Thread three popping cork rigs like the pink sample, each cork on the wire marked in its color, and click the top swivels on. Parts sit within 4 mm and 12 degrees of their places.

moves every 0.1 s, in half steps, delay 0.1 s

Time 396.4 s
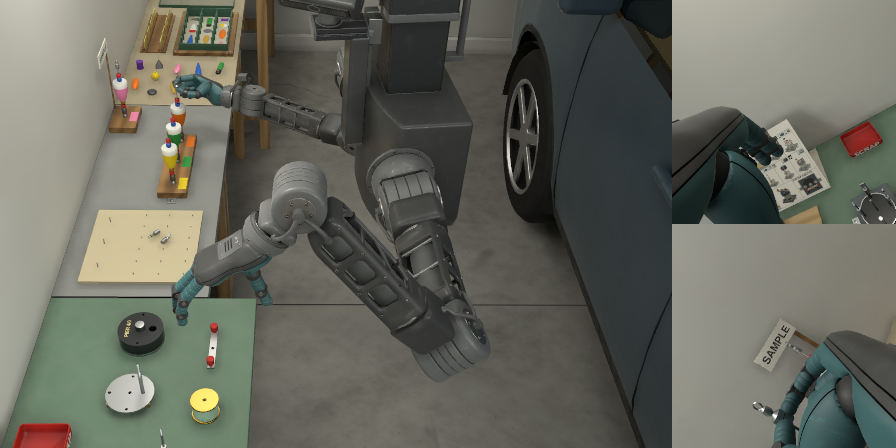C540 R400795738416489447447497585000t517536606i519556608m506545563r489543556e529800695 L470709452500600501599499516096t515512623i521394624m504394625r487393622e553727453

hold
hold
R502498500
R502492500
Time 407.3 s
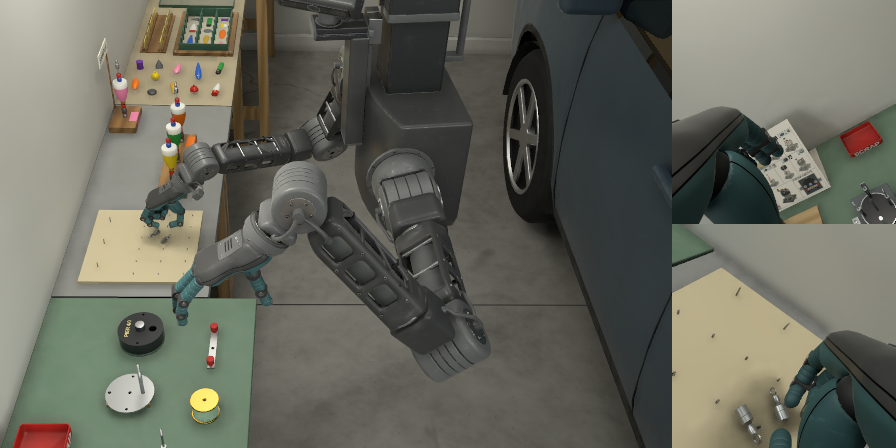C540 R405836639500600500400500496012t517528607i518566608m506544575r490540566e506799690 L470709451501600501599499516096t515512623i521394624m504394625r487393622e553727453

R500500502
R500500500
R500504490
R500510480500502500500
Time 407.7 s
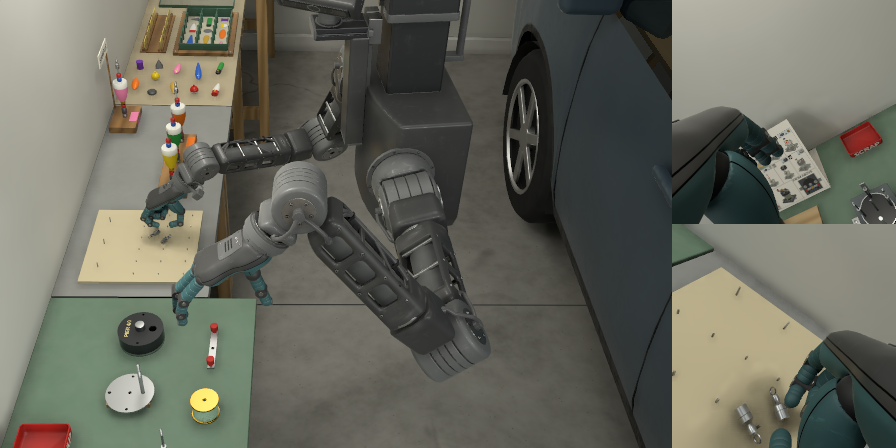C540 R405836639500600500400500496012t517528607i518566608m506544575r490540566e506799690 L470709452500600501599499516096t515512623i521394624m504394625r487393622e553727453

R502520469500508498500
R504528467502510498500
R503530475502510500500
R502526487
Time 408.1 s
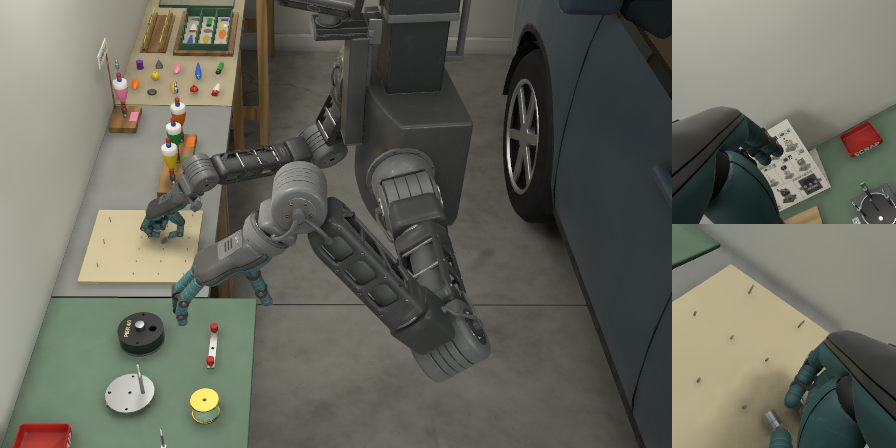C540 R406841633501600500400501501012t517528607i518566608m506544575r490540566e506801685 L470709451501600501599499516096t515512623i521394624m504394625r487393622e553727453

R501518496500504500500
R500510500
hold
Ri499501500
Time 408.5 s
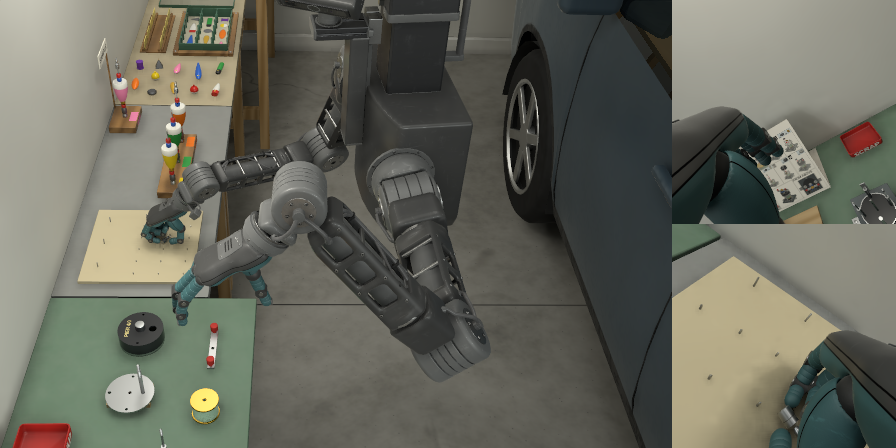C540 R406844632500600500400500504011t517528607i518565608m506544575r490540566e506803682 L470709452500600501599499516096t515512623i521394624m504394625r487393622e553727453

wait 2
Rt500505500i500496501
hold
Ri501495500
Rt500502500i501495500
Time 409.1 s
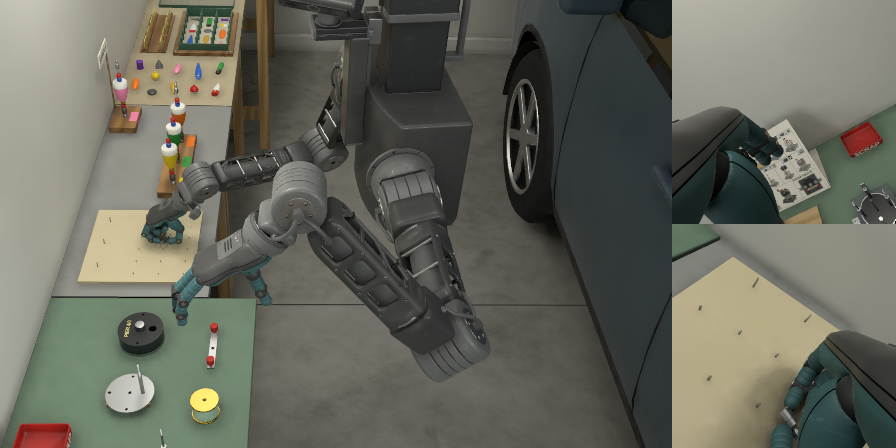C540 R406844632500600500400500504006t518532607i518563608m506544575r490540566e506803682 L470709452500600501599499516096t515512623i521394624m504394625r487393622e553727453

Ri501495500
Rt500498500i500495500
Rt500498499i500499499
Rt500502498i500498498m500500498r500500498
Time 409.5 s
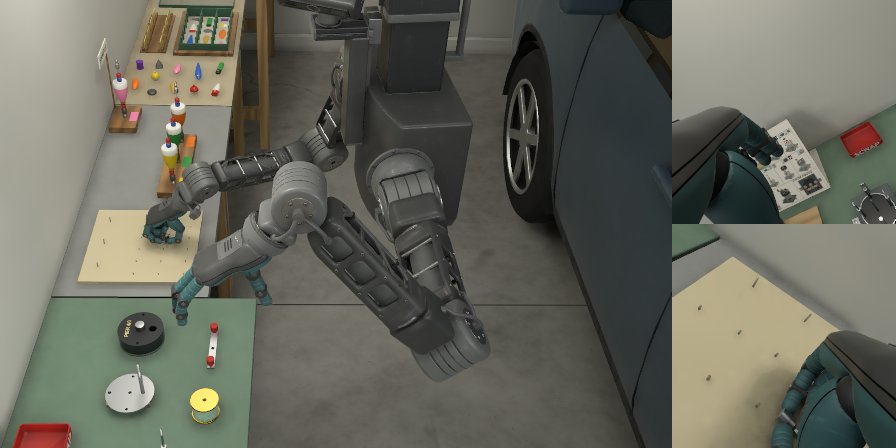C540 R406844632500600500400500504004t517532607i518558608m506544575r490540566e506803682 L470709452500600501599499516096t515512623i521394624m504394625r487393622e553727453

Rm500500497r500500497
Rt500503499i500497499m500500497r500500497
Rm500500497r500500497
Rm500500497r500500497
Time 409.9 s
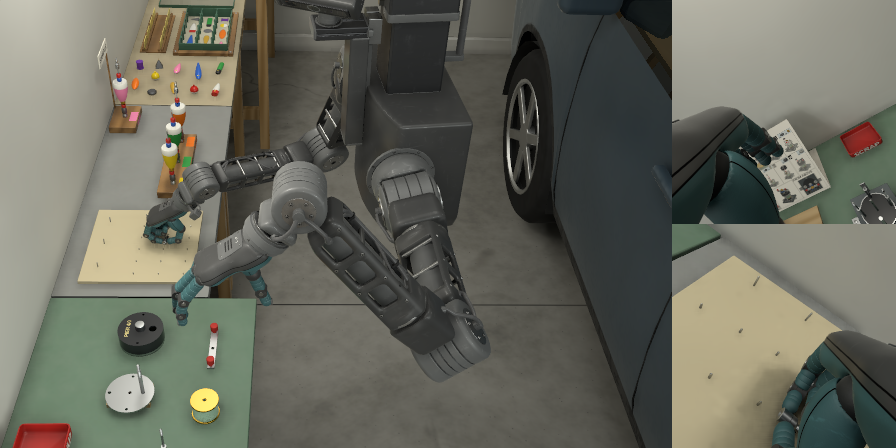C540 R406844632501600500400501504002t517534606i519558607m506544572r490541563e506803682 L470709452500600501599499516096t515512623i521394624m504394625r487393622e553727453

Rt500502500m500500497r500500497
R498496500t501505498i501495498m500500497r500501498
R496490503t502510496i502491496m500500497r500501498
R493478507504500501500t502512494i502489494m500500497r500501498
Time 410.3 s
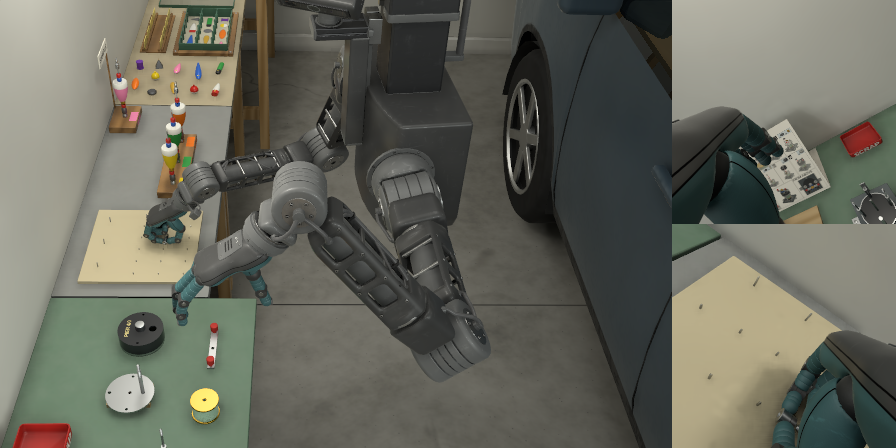C540 R406844632501600500400501504001t517535606i519557607m507544568r490541560e506803682 L470709452501600501599499516096t515512623i521394624m504394625r487393622e553727453

R492464512509498502500m500500497r500501498
R491450520517494505500t501512494i502488493r500501498
R490440532527488505500m500501498r500501498
R492434542534486506500i502487493
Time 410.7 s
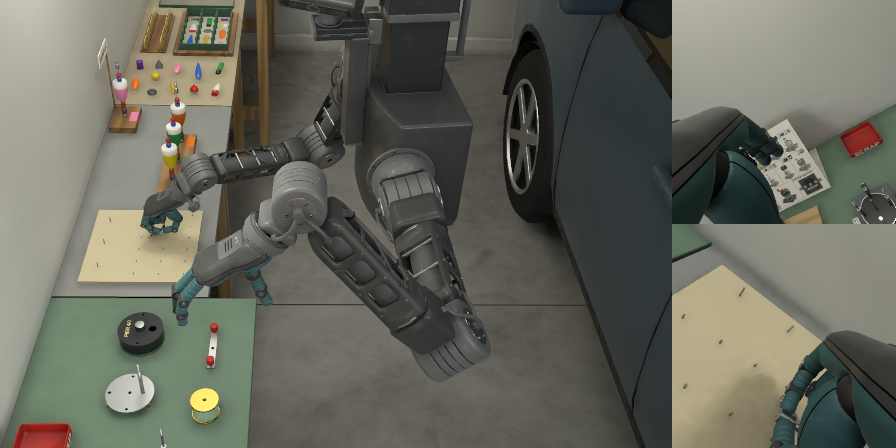C540 R404835636498600509400498501000t518536605i521556608m507544564r490542557e504801684 L470709451501600501599499516096t515512623i521394624m504394625r487393622e553727453

R495434548536486508500
R500440553536486508500
R502444557536488508500
R503448560536488508500
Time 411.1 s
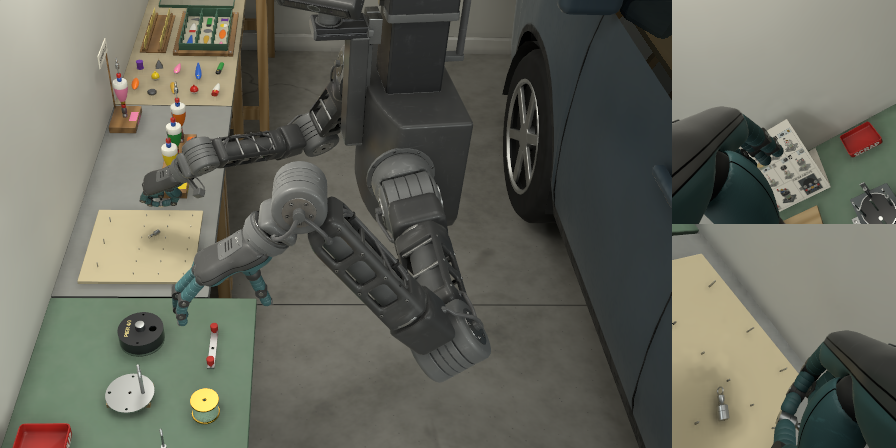C540 R403822647490594534401493490000t517536606i518556608m507545563r490543556e500797691 L470709451501600501599499516096t515512623i521394624m504394625r487393622e553727453

R503450562536486508500
R506452564536486506500e501460559
R506452566536488506500
R506454566536488508500
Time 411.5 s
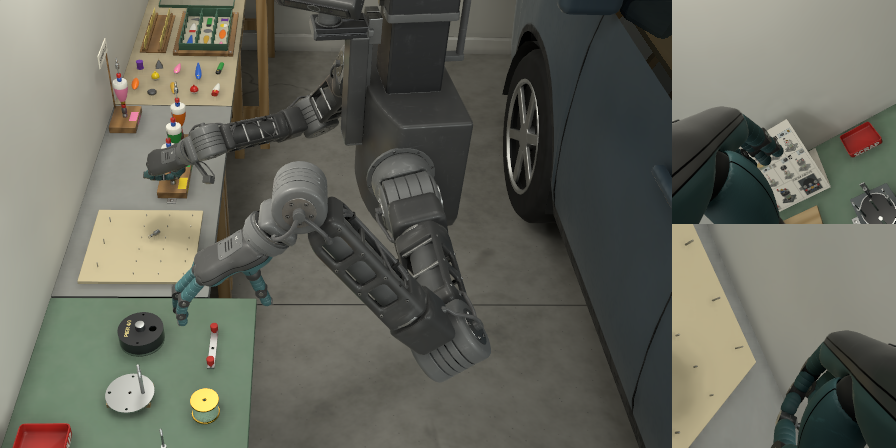C540 R404811661481581555403492479000t517536606i518556608m507545563r490543556e500790702 L470709452500600501599499516096t515512623i521394624m504394625r487393622e553727453

R508456566534486508500
R508456568534486508500
R507456572536486508500
R507458572536488508500
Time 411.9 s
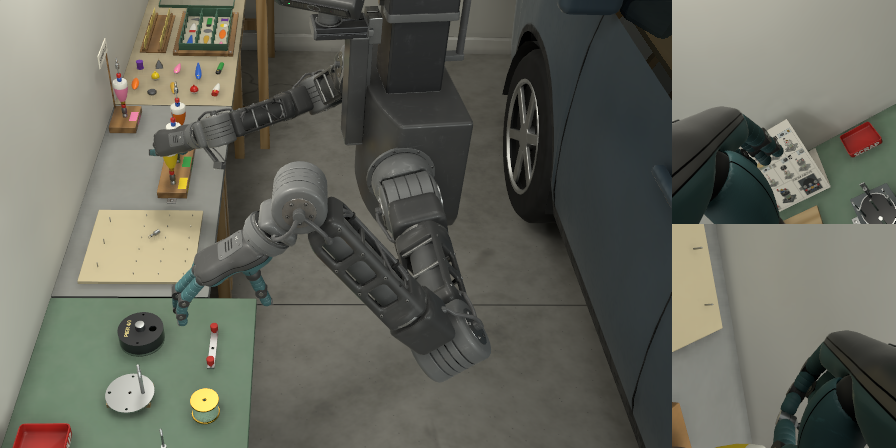C540 R405801676471564571406493468000t517536606i518556608m507545563r490543556e503780714 L470709452500600501599499516096t515512623i521394624m504394625r487393622e553727453

R507460572536488508500
R508466574536488508500
R506470576536486508500e521394559
R504484579536486508500
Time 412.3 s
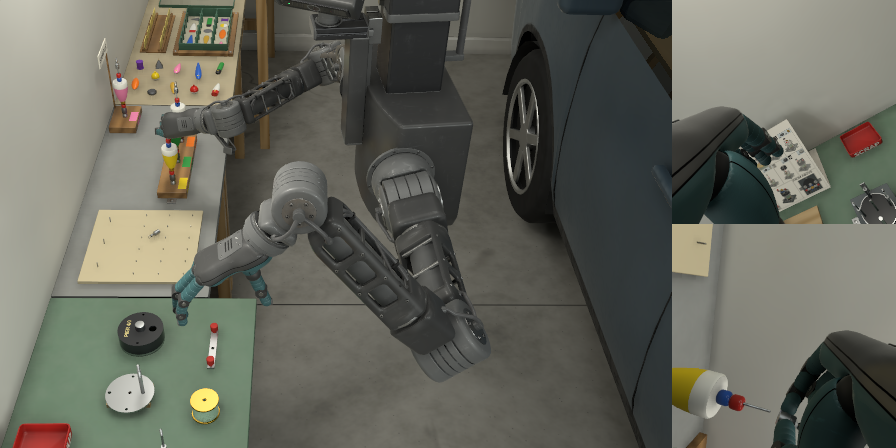C540 R406792691461542582409498458000t517536606i518556608m507545563r490543556e508765727 L470709451500600501599499516096t515512623i521394624m504394625r487393622e553727453

R501498581536488508500
R497510574532488506500i503487491m500500499
R493512558525490505500
R490508543517494503500
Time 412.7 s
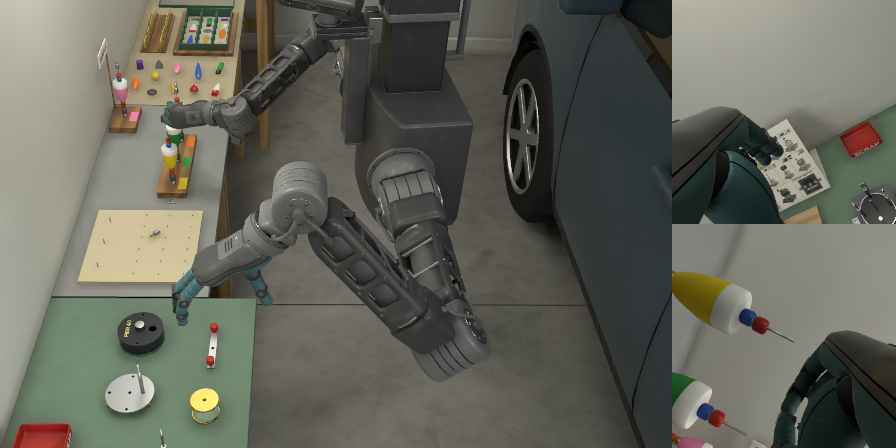C540 R405791707451519585414504449000t517536606i519556608m507545563r490543556e510744735 L470709452500600501599499516096t515512623i521394624m504394625r487393622e553727453

R489506527511496502500
R493502516
hold
hold
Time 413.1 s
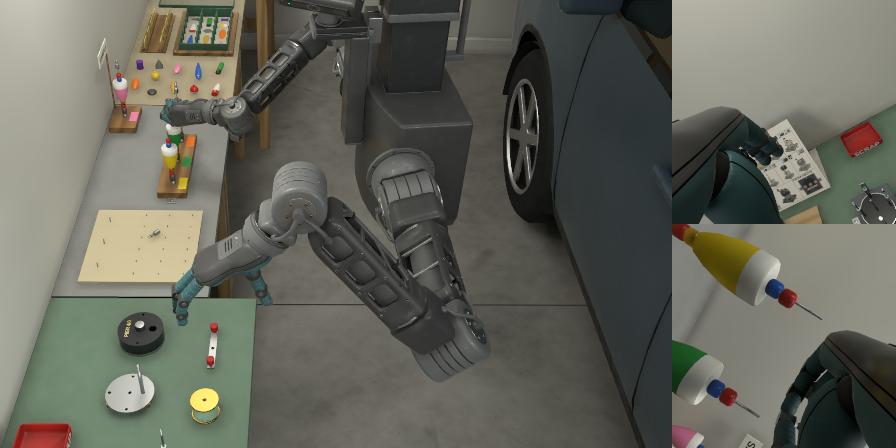C540 R403792712448512585415506447000t517536606i519556608m507545562r490543556e509740736 L470709451501600501599499516096t515512623i521394624m504394625r487393622e553727453

hold
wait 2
R495500505494500503500
R492500512487500506500
R489504518480500512500
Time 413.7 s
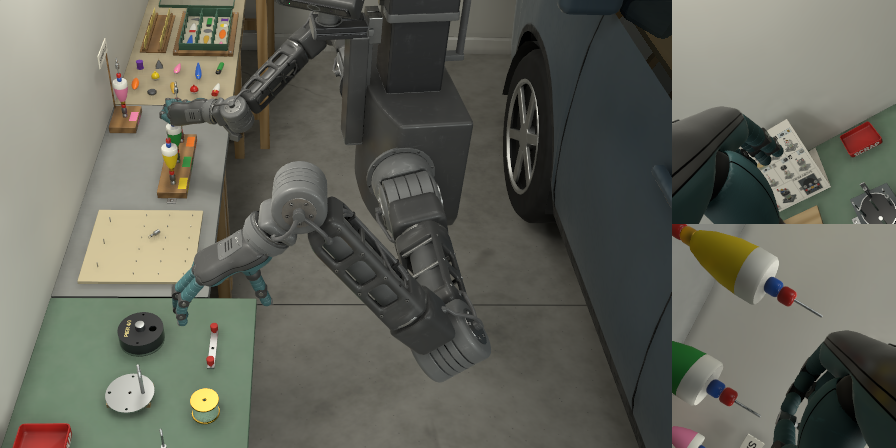C540 R403792713448514585415504448000t517536606i519556608m507545562r490543556e509739736 L470709451501600501599499516096t515512623i521394624m504394625r487393622e553727453

R487508519478500514500t502511495
R492510514482500512500
R497506505489500506500
R498502500
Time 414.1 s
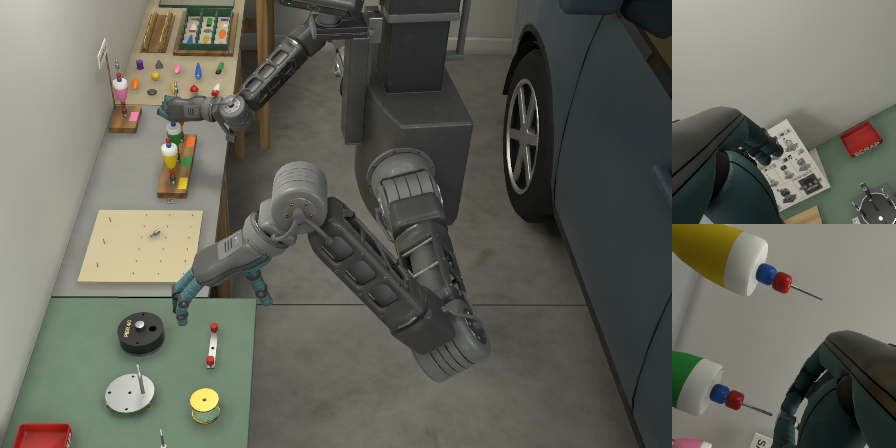C540 R401794716447521582415490448000t517536606i519556608m507545562r490543556e509737736 L470709451501600501599499516096t515512623i521394624m504394625r487393622e553727453

hold
hold
hold
R500502500
R500504500
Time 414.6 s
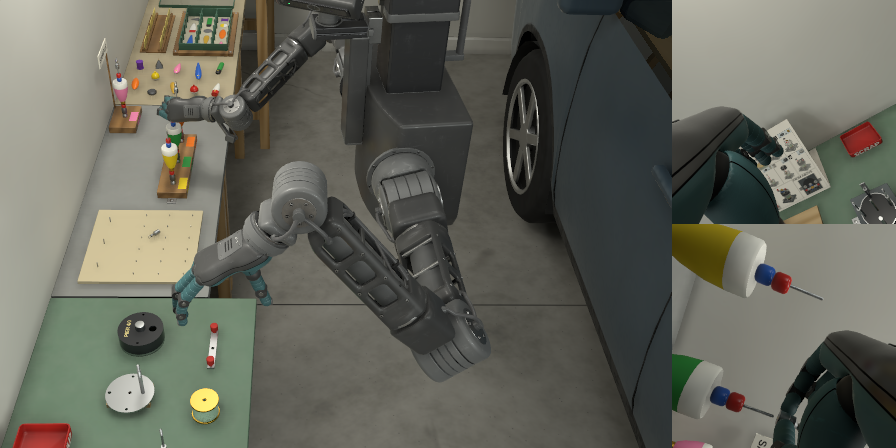C540 R400794716447522582415489448000t517536606i519556608m507545562r490543556e509738736 L470709452501600501599499516096t515512623i521394624m504394625r487393622e553727453

R500506500
R500506500
R500506498
R500506498
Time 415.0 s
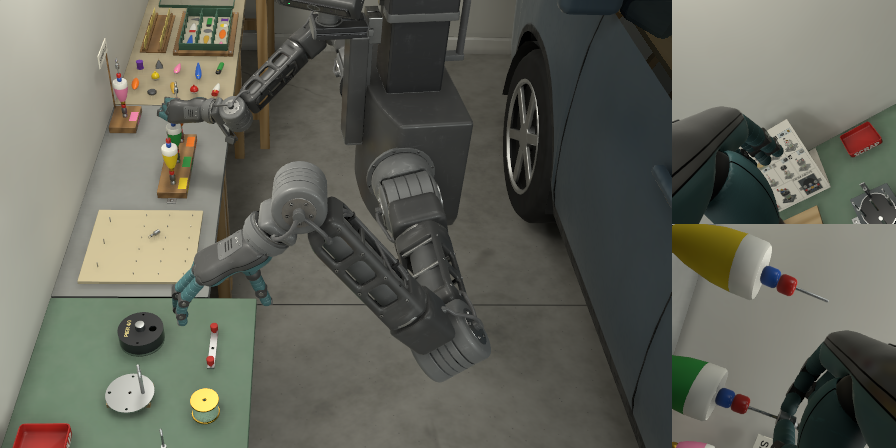C540 R400795716447522582415489448000t517536606i519556608m507545562r490543556e509739736 L470709452501600501599499516096t515512623i521394624m504394625r487393622e553727453

R500504500
R500502500
hold
hold
R500504500t503517491i504482486m500500501
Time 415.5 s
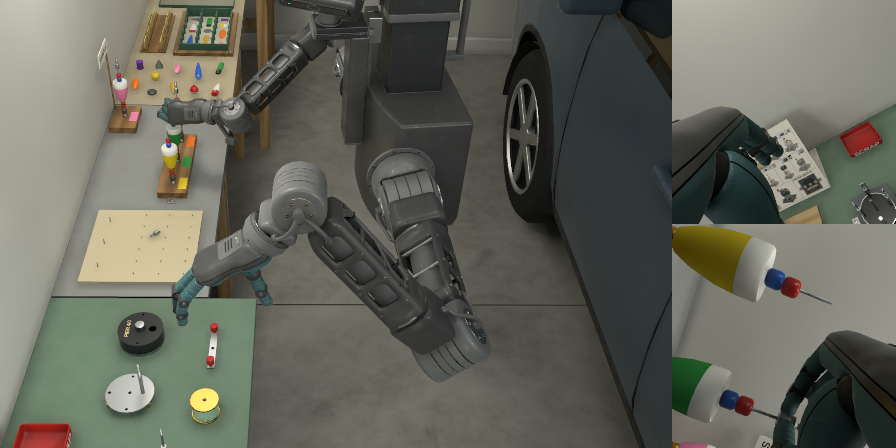C540 R400796716447522582415489448000t517536606i519556608m507545562r490543556e510740736 L470709452501600501599499516096t515512623i521394624m504394625r487393622e553727453

R500508500t503520488i505480483
R500510500t503521488i505479482
R498510498
R500512498m500500499
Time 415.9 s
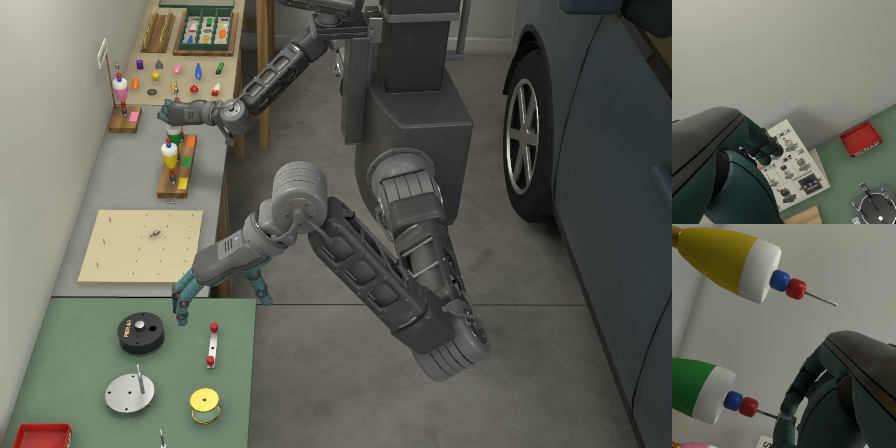C540 R400797716447521582415489448000t517536606i519555608m507545563r490543556e510742736 L470709452501600501599499516096t515512623i521394624m504394625r487393622e553727453

R500516498
R500518498
R500518498t504523485i505480484
hold
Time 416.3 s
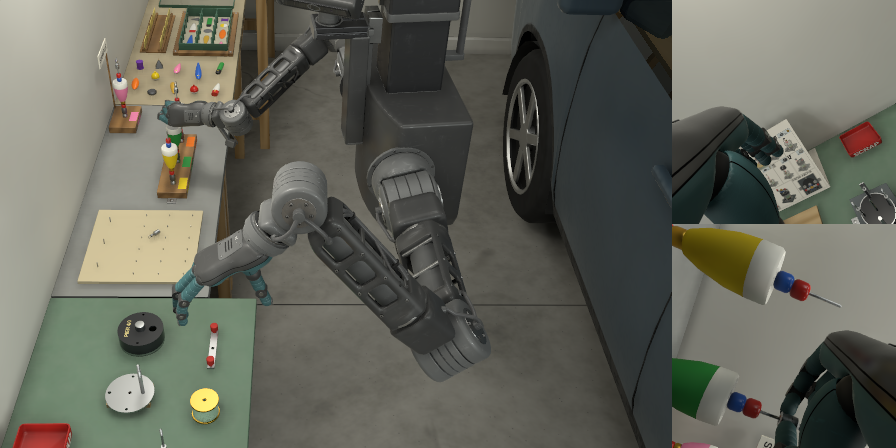C540 R400797716447521582415489448000t516536606i519555608m507545562r490543556e511744735 L470709452501600501599499516096t515512623i521394624m504394625r487393622e553727453

hold
hold
R498502498t503512494i502489493
R498494498t501500500i500499500
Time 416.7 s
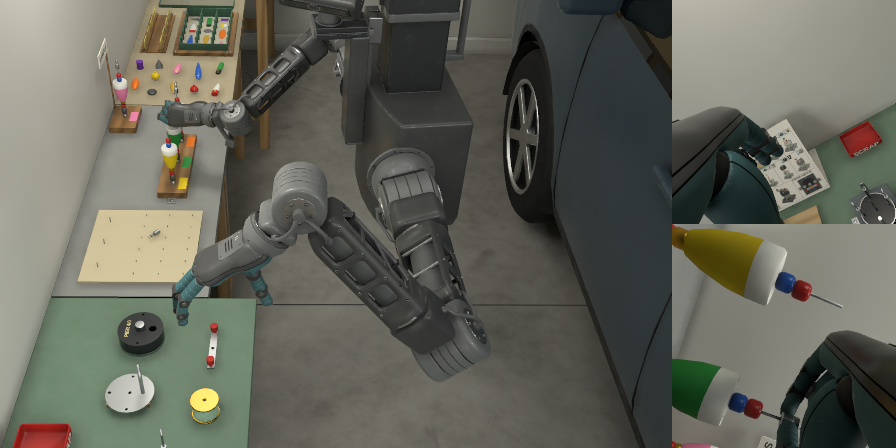C540 R400797716447521582415489448000t515536606i519555608m507545562r490543556e511744735 L471709452501600501599499516096t515512623i521394624m504394625r487393622e553727453

R498492498t500498500i499502500
Rt499496500i497505500
Rt499491499i498512499m500499503r500499502
R498498500t500490500i498510500m500499507r500499505
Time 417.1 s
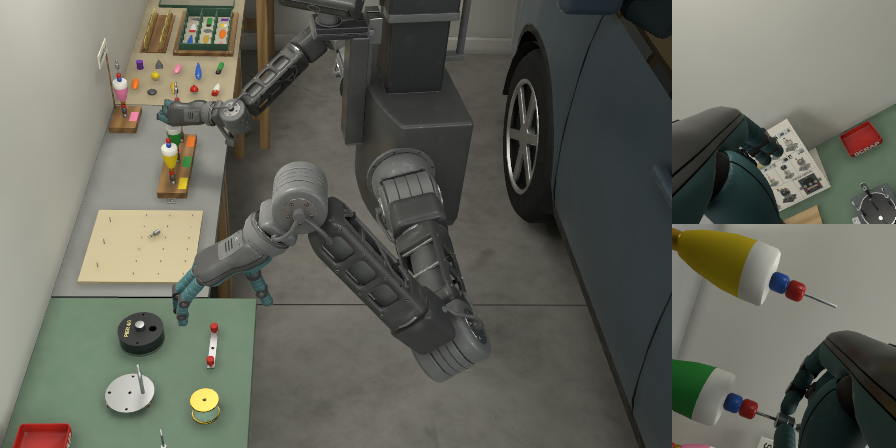C540 R400796715447522582415489448005t515532606i519559608m507545562r490543556e510742736 L471709451501600501599499516096t515512623i521394624m504394625r487393622e554727453

Rt501494501m500499509r500499505
Rt502501501r500499506
Rm500500505r500499505
hold
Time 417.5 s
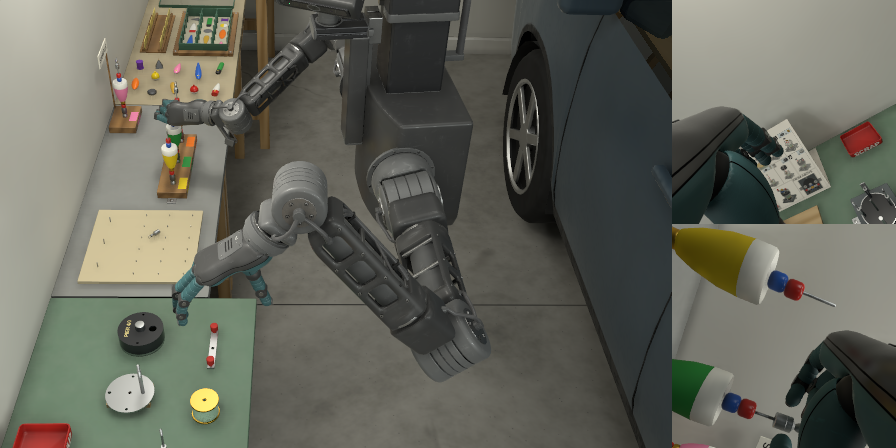C540 R400796716447522582415489448015t516526607i517567608m507543572r490541563e510742736 L470709452501600501599499516096t515512623i521394624m504394625r487393622e553727453

Ri500499499r500499502
R503500495t500503499i500497499m500500499r500500499
R508496490498500500500t500500499i500499500m500500501r500500501
R519492484494502501500t500502499i500498499m499500500r500500499
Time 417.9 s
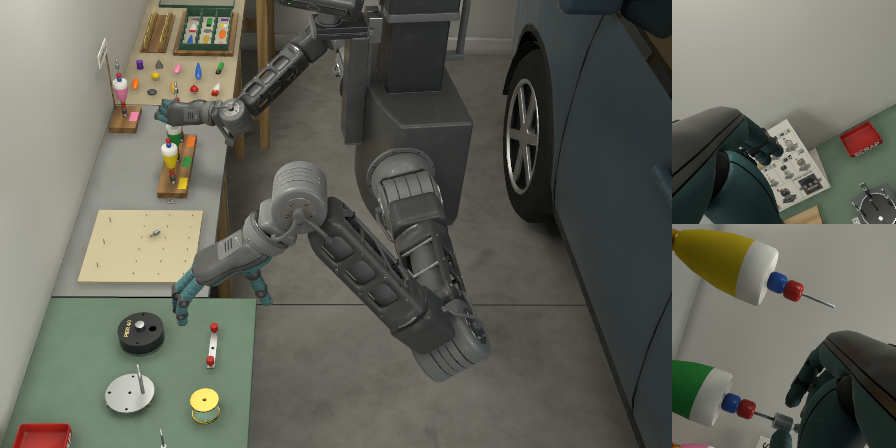C540 R401796715447522582415489448011t517528606i517565607m507543573r490540565e510742736 L470709452501600501599499516096t515512623i521394624m504394625r487393622e553727453

R531484480490508502500t501500500i500500501m500500501r500500501
R545476481482514503500
R556470485474520505500t500499501
R561466491471522505500
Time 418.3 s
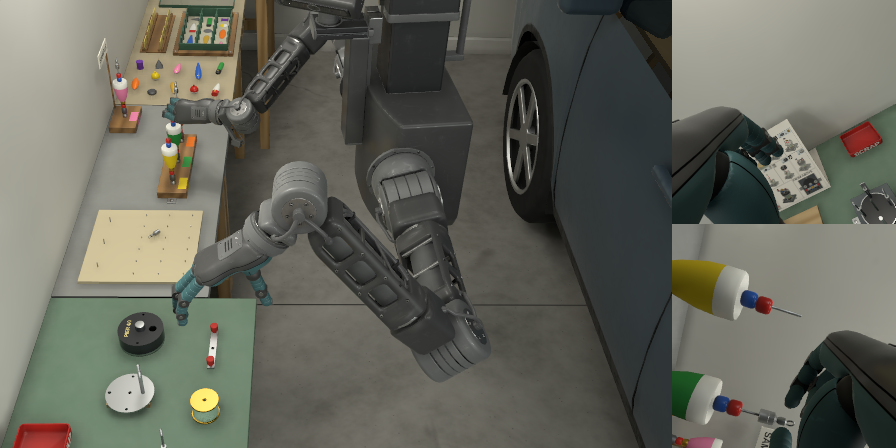C540 R408793711452529583412482455011t518529606i517565608m507543574r490540566e508735736 L470709451501600501599499516096t515512623i521394624m504394625r487393622e553727453

R563468490469524506500i500500499
R559482481469524506500
R551500466471524505500
R534520453471524505500
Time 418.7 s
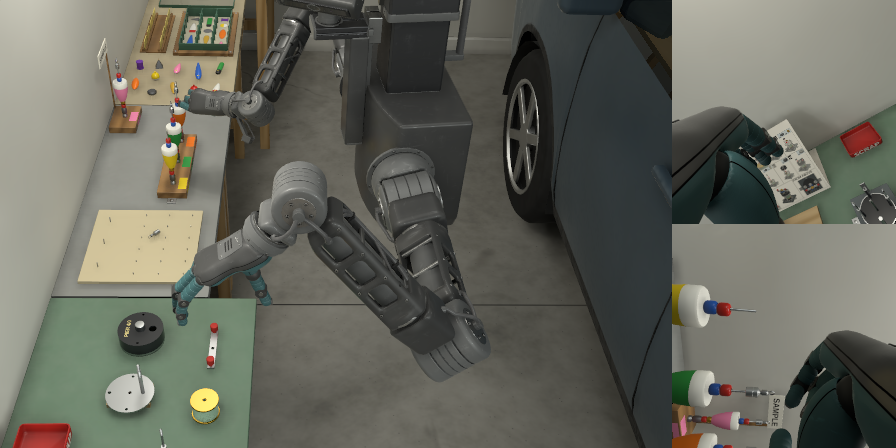C540 R421789708463546581408471475011t517528607i518565607m507543574r490541566e503716735 L470709452500600501599499516096t515512623i521394624m504394625r487393622e553727453

R519532448471524505500
R509540448471524505500
R500542445471522505500
R494544444471522505500
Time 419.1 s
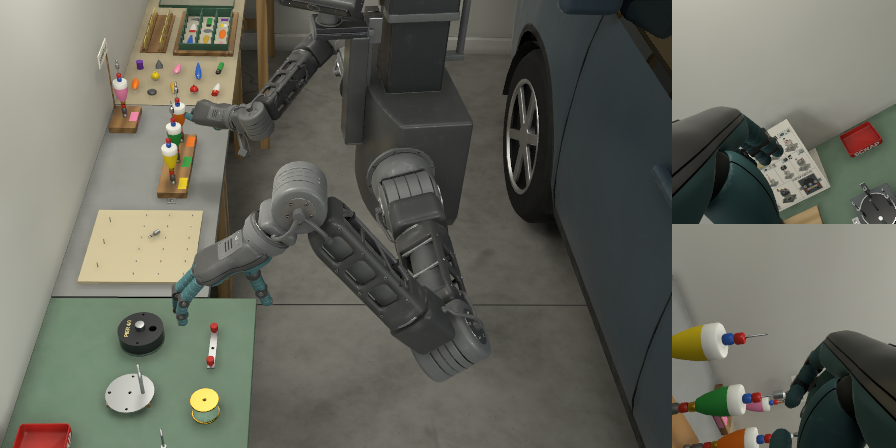C540 R426796697475562575407465498011t517528607i518565607m507543574r490541566e511745735 L471709452501600501599499516096t515512623i521394624m504394625r487393622e553727453

R492546445469522506500
R490548445469522506500
R488550445471522505500
R488550445471522505500e484576438
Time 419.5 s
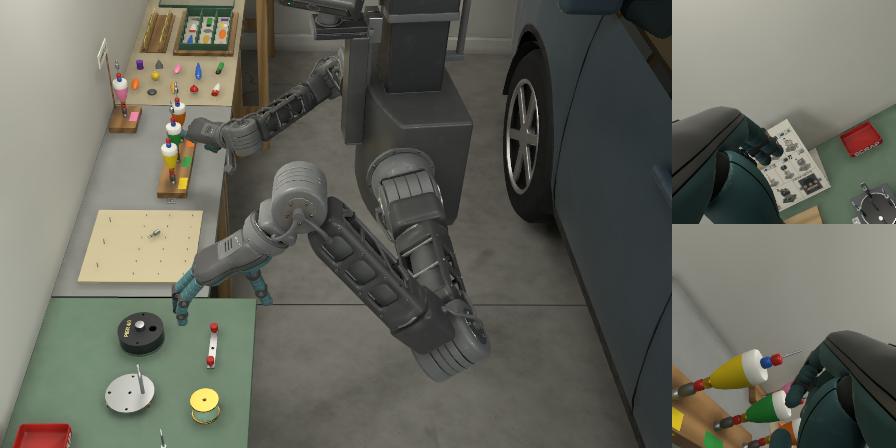C540 R424806685484577562409463521011t517528607i518565607m507543574r490541566e512773723 L470709452501600501599499516096t515512623i521394624m504394625r487393622e553727453

R488548447469522506500e485562440
R486546448469522506500
R486544448469524506500
R486544448471524505500
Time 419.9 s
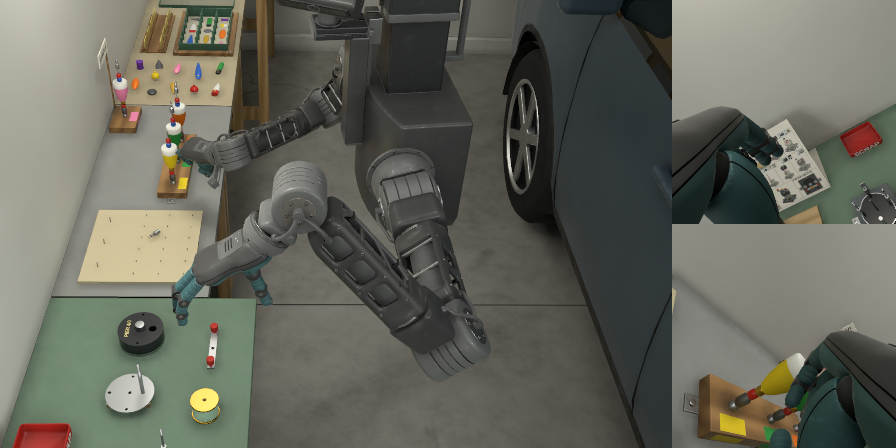C540 R422817674489588546416467543011t517528607i518565607m507543574r490541566e510787710 L470709452501600501599499516096t515512623i521394624m504394625r487393622e553727453

R484544448471522505500
R482544448471522505500
R480540449469522506500
R476536446469522506500
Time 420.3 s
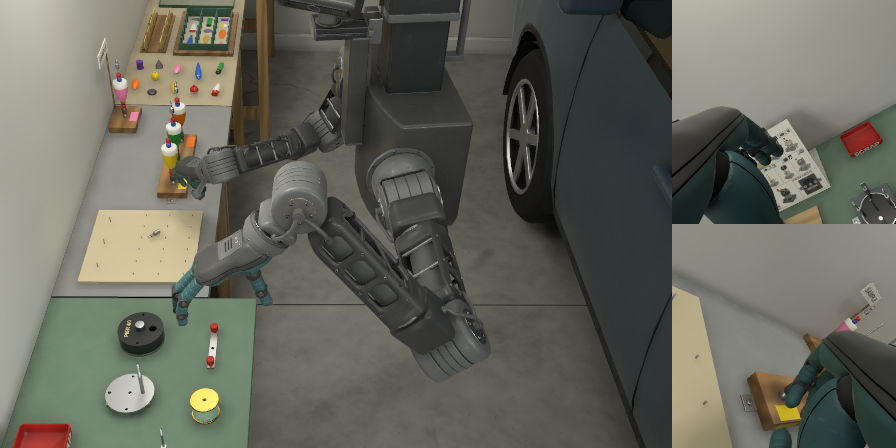C540 R418826662492596527426476563011t517528607i518565607m507543574r490541566e508797696 L470709452501600501599499516096t515512623i521394624m504394625r487393622e553727453

R472532446469522508500
R463522446469524508500e477518439
R460516450471522505500
R462516460474518505500
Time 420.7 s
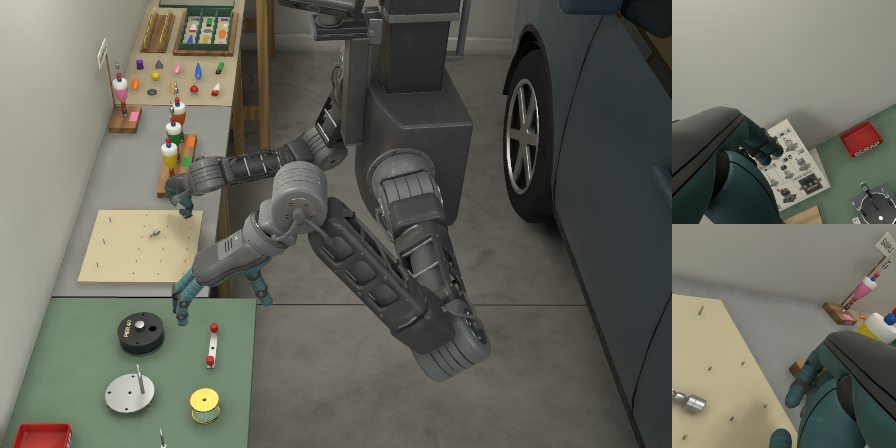C540 R412832650491599506439489578011t517528607i518565607m507543574r490541566e505802683 L471709451501600501599499516096t515512623i521394624m504394625r487393622e553727453

R470520471480514504500
R483520483486512503500
R488516492490508502500
R493510497
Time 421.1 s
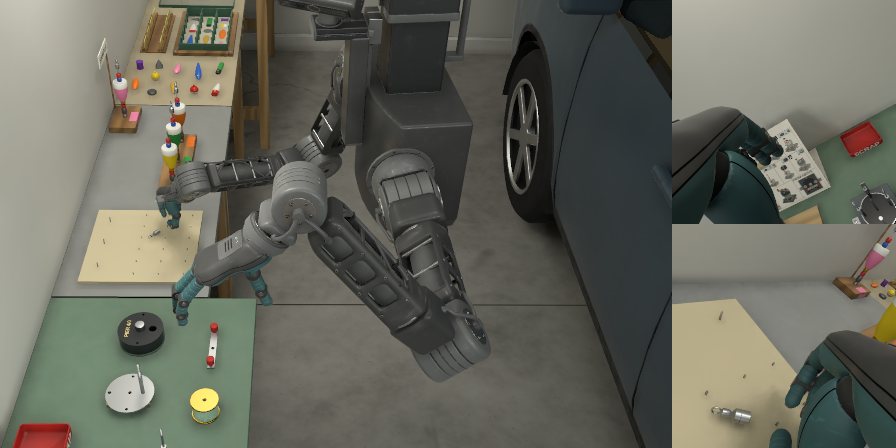C540 R406836644489599494447499585011t517528607i518565607m507543574r490541566e502804674 L470709451501600501599499516096t515512623i521394624m504394625r487393622e553727453

R498504500
hold
hold
R493504495
R486510490
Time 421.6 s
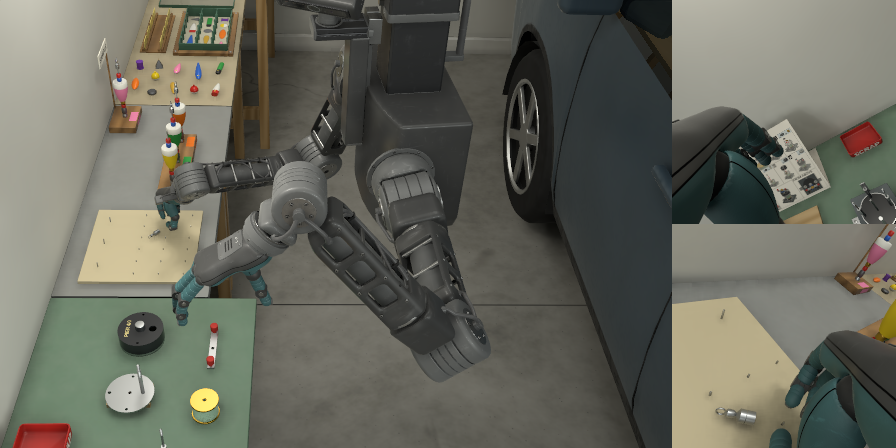C540 R406837644488599493448500585011t517528607i518565607m507543574r490541566e502804673 L470709452501600501599499516096t515512623i521394624m504394625r487393622e553727453

R475520484
R471526485500502500500
R477526488
R491522494
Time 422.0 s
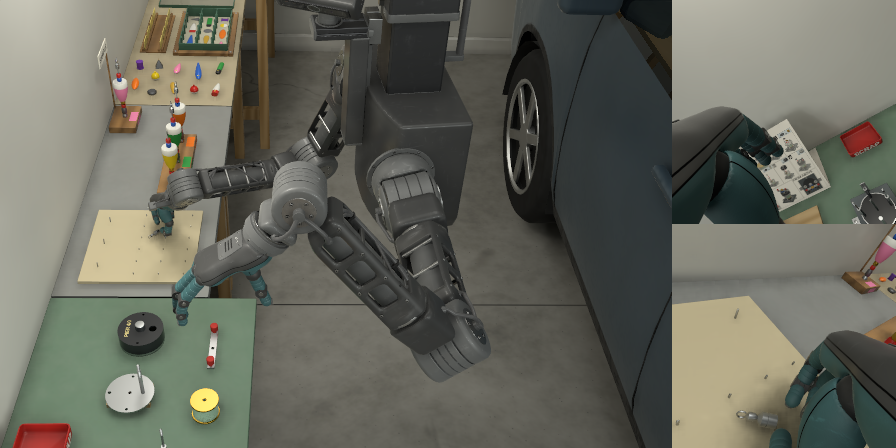C540 R401840641488599493448500585011t517528607i518565607m507543574r490541566e499803670 L470709452501600501599499516096t515512623i521394624m504394625r487393622e553727453

R498516498
R500510500
hold
R500502500
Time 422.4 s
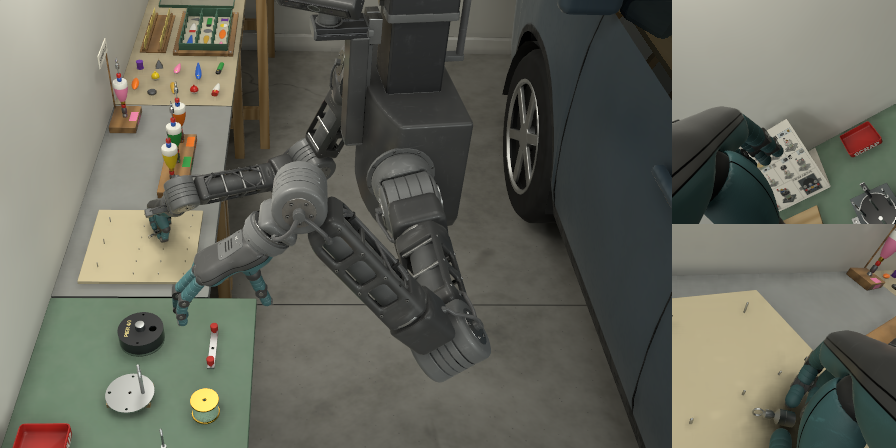C540 R400844640488599493449500586011t517528607i518565607m507543574r490541566e498803668 L470709452501600501599499516096t515512623i521394624m504394625r487393622e553727453

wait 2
Rt500505500i500496501
hold
Ri500495500
Ri501494500
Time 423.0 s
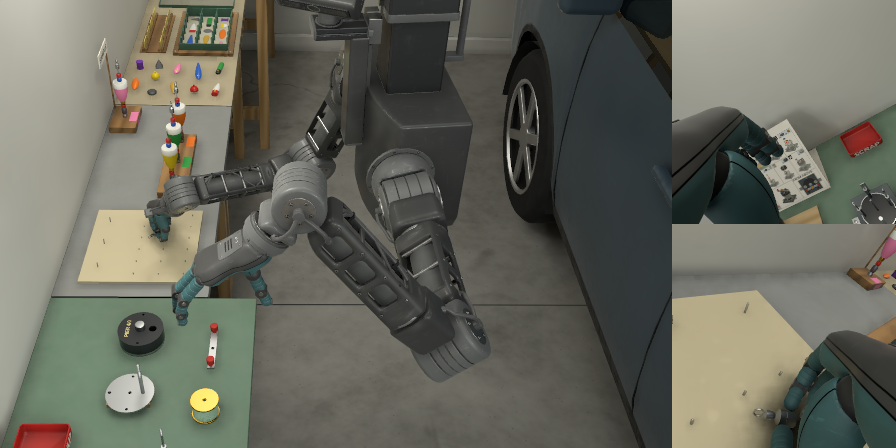C540 R400844640488599493448500586006t517532607i518563608m507543574r490541566e498803668 L470709452500600501599499516096t515512623i521394624m504394625r487393622e553727453

Rt500501500
Rt500498500i501495500
Ri500499499
Rt500501498i500498498m500500499r500500499
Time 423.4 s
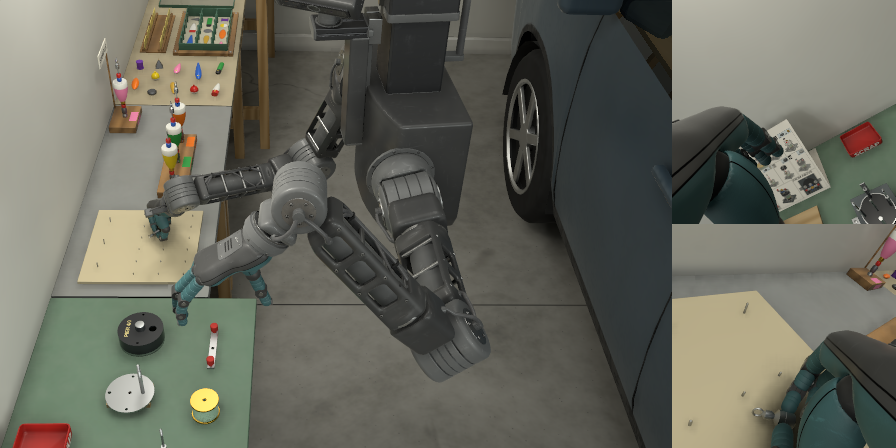C540 R400844640488599493448500586003t517532607i519557608m507543574r490541566e498803668 L470709452500600501599499516096t515512623i521394624m504394625r487393622e553727453

Rt500503498m500500497r500500497
Ri500497499
Rt500502500m500500497r500500497
Rm500500497r500500497
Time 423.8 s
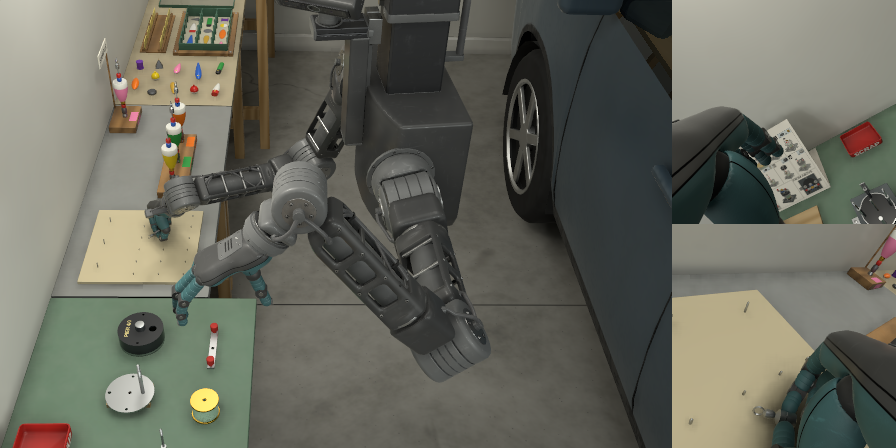C540 R400844640488599493448500586001t518534605i519557607m507543571r490541563e498803668 L470709452501600501599499516096t515512623i521394624m504394625r487393622e553727453

Ri500497499m500500497
R500496500t500505498i501494497m500500497r500501498
R502490502t501510495i502489494r500501498
R507480507497500505500t501512494i502488493m500500497r500501498
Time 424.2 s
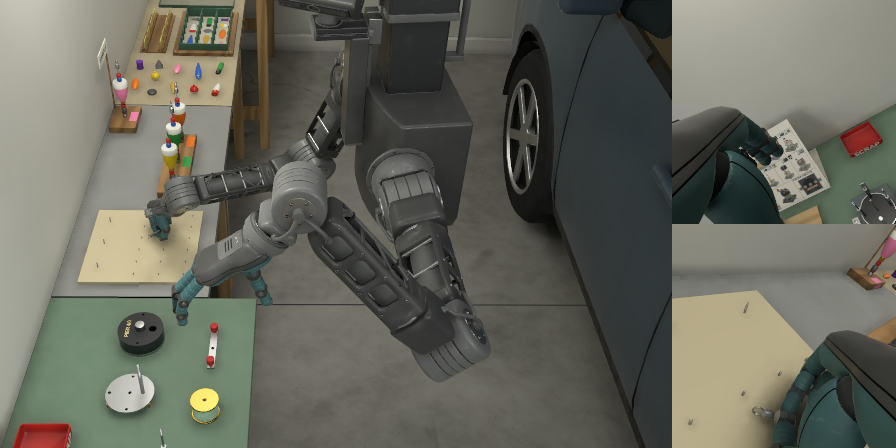C540 R400844640488599493448500586000t517534606i519556607m507543568r490541560e498803668 L470709452501600501599499516096t515512623i521394624m504394625r487393622e553727453

R515470516494500509500r500501497
R524464530486498515500t502513494i502488493m500501497
R529460547480496524500t502509496i498492495r500501498e567502567
R535462559477496529500t502505498i498494497m500501498r500501498e586496580
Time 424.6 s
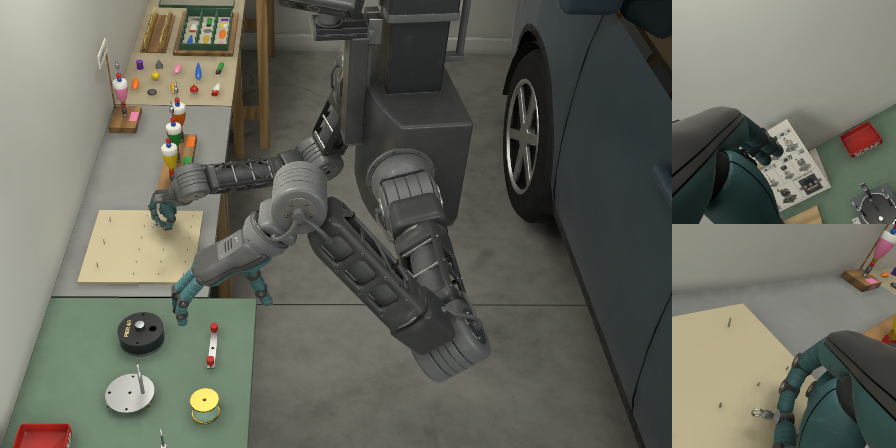C540 R403837644480597486447502585000t517535606i520555608m507544564r490542557e503804673 L470709451500600501599499516096t515512623i521394624m504394625r487393622e553727453

R538466562475496529500
R538470562475496529500i500494497
R537472566475496531500
R537472568475496531500
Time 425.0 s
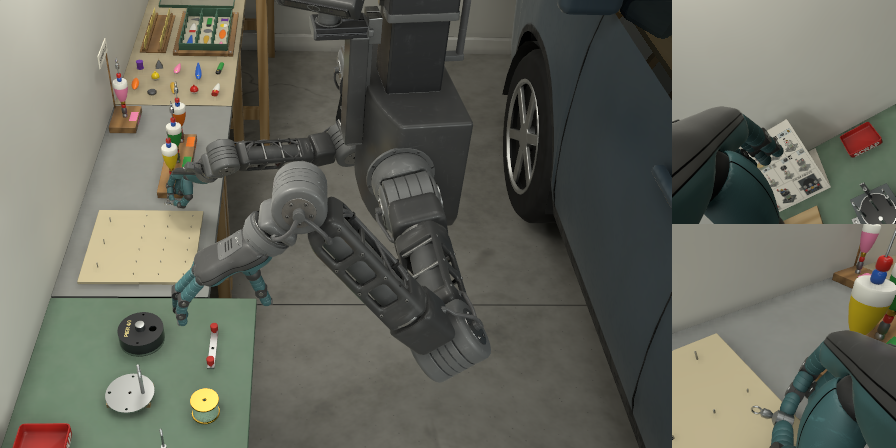C540 R410830656461587469444505583001t518534606i519555608m507545563r490543555e522802689 L470709451500600501599499516096t515512623i521394624m504394625r487393622e553727453

R537474568475496531500
R535476567475496531500e596454545
R533478567475496531500e589450538
R529480570475496531500
